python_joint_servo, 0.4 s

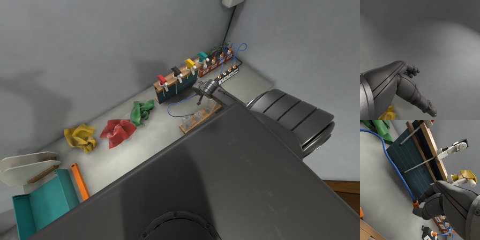R joints -16 38 -1 109 12 -54 8, 424 -390 157, 4 -33 -94, 100 10 1, 2, tips 12 28 104, 13 49 105, 6 38 53, -8 36 47, -18 35 43. L joints 47 94 -6 143 61 -68 138, 434 281 710, 77 -56 -31, -60 -80 -3, 81, tips 13 10 103, 18 -89 104, 3 -89 105, -11 -90 102, -24 -88 86. Torso joints 916. Base. Head -34 66. Camera 101 -33 782, 34 -23 -91, -56 -83 0
right.servo_j([-0.273, 0.663, -0.010, 1.906, 0.217, -0.950, 0.138])
right.gripper.move(0.002)
right.move_thumb(0.012, 0.028, 0.104)
right.move_index(0.013, 0.049, 0.105)
right.move_middle(0.006, 0.038, 0.053)
right.move_ring(-0.008, 0.036, 0.047)
right.move_little(-0.018, 0.035, 0.043)
left.servo_j([0.819, 1.649, -0.105, 2.495, 1.061, -1.180, 2.417])
left.gripper.move(0.081)
left.move_thumb(0.013, 0.010, 0.103)
left.move_index(0.018, -0.089, 0.104)
left.move_middle(0.003, -0.089, 0.105)
left.move_ring(-0.011, -0.090, 0.102)
left.move_little(-0.024, -0.088, 0.086)
torso.move(0.916)
base.move(0.000, 0.000, 0.000)
head.move(-0.593, 1.148)

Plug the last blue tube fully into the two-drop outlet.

right.servo_j([-0.275, 0.666, -0.008, 1.904, 0.222, -0.946, 0.137])
right.gripper.move(0.000)
right.move_thumb(0.014, 0.045, 0.099)
right.move_index(0.016, 0.033, 0.099)
right.move_ring(-0.009, 0.036, 0.047)
right.move_little(-0.018, 0.035, 0.042)
left.servo_j([0.776, 1.584, -0.035, 2.496, 1.053, -1.243, 2.388])
base.move(0.000, -0.005, 0.000)
